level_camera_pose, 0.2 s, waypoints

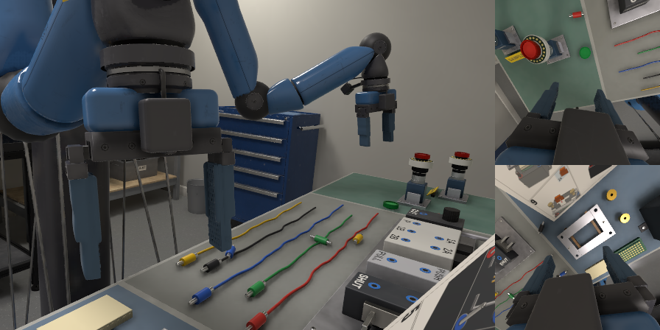R -62 130 275, 10 99 -10, -88 4 -48, 94. L 341 108 929, 17 99 0, -88 15 -45, 70. Base. Camera 273, 1 21 98, 100 -7 0
R485533319510599490412504452094 L585527482517599500412515455070 B500500500

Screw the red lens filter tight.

L585527482516599500415513450070
